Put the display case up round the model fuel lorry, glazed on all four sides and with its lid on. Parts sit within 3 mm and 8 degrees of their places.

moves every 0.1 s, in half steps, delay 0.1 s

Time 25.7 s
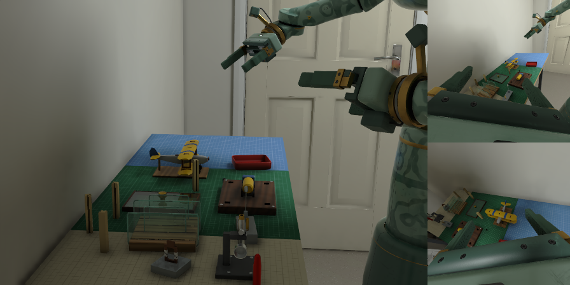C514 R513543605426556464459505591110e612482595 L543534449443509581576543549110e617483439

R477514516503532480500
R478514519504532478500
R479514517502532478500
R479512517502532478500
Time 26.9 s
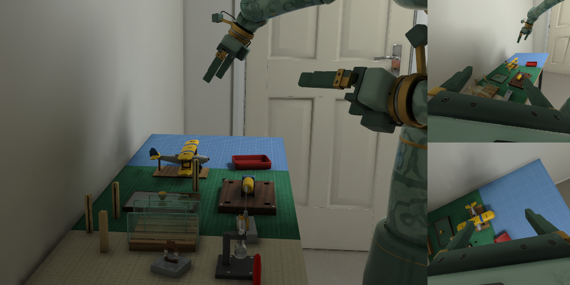C514 R500553616452587513530503595110e584479571 L543534449443509581576543549110e617482439

R495504505502512490500e468484488
hold
hold
hold
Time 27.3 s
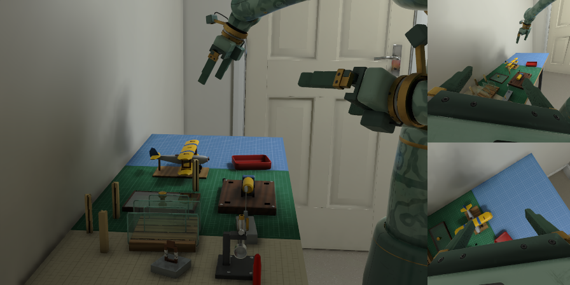C514 R499554617458589517538500593110e576476569 L543534449443509581576543549110e617482439

hold
R500500500 L500500502
L498502510495504503500
L494508521487512506500
L490514535480520511500e482498497
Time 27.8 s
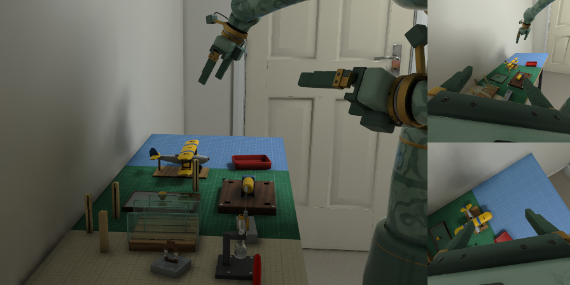C514 R499554617458589517538500593110e576476569 L543535450443509582576545548110e616483439

L485518548473528518500e477498494
L486524556464536522500e472496497
L489530563456544529500e468496498
L493538566451554536500e462494497
